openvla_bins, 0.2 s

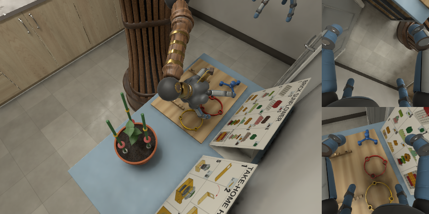R 218 -59 822, 67 0 74, -6 100 5, 184, tips 0 -102 179, 102 0 179, 0 102 179, -102 0 179. L 580 -523 959, 0 51 86, -83 48 -28, 195, tips 0 110 179, 110 0 179, 0 -110 179, -110 0 179. Base. Camera 859, 0 -51 -86

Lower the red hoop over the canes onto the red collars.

140 126 139 141 157 124 240 128 128 128 128 128 128 128 128 128 128 128 128 128 128 128 128 128 128 255 128 128 128 128 128 128 128 128 128 128 128 128 128 128 128
